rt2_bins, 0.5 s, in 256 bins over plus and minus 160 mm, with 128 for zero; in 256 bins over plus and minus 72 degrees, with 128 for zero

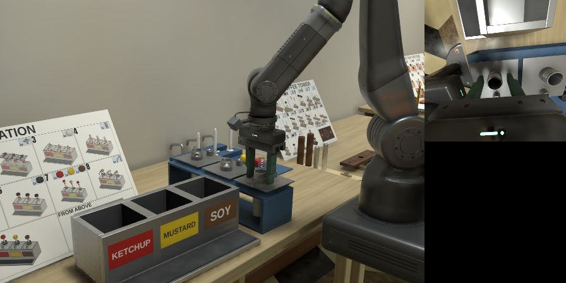R 328 154 117, 0 0 -100, 100 -6 0, 52. Base. Camera -300 997 503, 66 -70 -28, -73 -69 1

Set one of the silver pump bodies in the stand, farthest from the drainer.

0 127 128 128 128 128 128 255 128 128 128
